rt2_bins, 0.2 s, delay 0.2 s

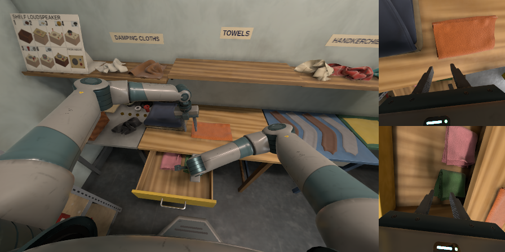R 452 4 752, 34 0 -94, 94 0 34, 50. L 647 51 892, 0 -16 -99, -1 -99 16, 56. Base. Camera 135 8 1487, 67 7 -74, 10 -100 0

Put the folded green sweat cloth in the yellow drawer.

0 140 120 112 128 136 128 155 128 128 128 128 128 128 144 128 128 128
